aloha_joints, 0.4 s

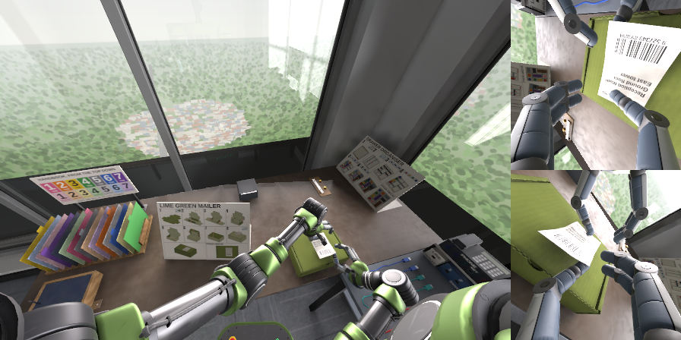R joints 56 -14 111 39 -107 -41, 411 -370 119, 89 25 -37, 45 -48 75, 15, tips 0 -17 146, 12 15 146, -12 15 146. L joints -49 37 57 6 -95 -24, 486 -332 126, 13 -66 -74, -28 69 -66, 40, tips 0 29 145, 12 -28 147, -12 -28 146. Torso joints 685. Base. Camera 116 -4 896, 73 -1 -69, -2 -100 0
[-0.855, 0.651, 0.994, 0.097, -1.649, -0.411, 0.31, 0.000, 0.029, 0.145, 0.012, -0.028, 0.147, -0.012, -0.028, 0.146, 0.976, -0.250, 1.938, 0.687, -1.860, -0.720, 0.12, 0.000, -0.017, 0.146, 0.012, 0.015, 0.146, -0.012, 0.015, 0.146, 0.685, 0.000, 0.000, 0.000]

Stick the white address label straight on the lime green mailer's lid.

[-0.855, 0.665, 0.924, 0.096, -1.594, -0.416, 0.32, 0.000, 0.030, 0.146, 0.012, -0.027, 0.146, -0.012, -0.027, 0.146, 0.956, -0.245, 1.939, 0.652, -1.867, -0.696, 0.12, 0.000, -0.017, 0.146, 0.012, 0.015, 0.146, -0.012, 0.015, 0.146, 0.685, 0.000, 0.000, 0.000]
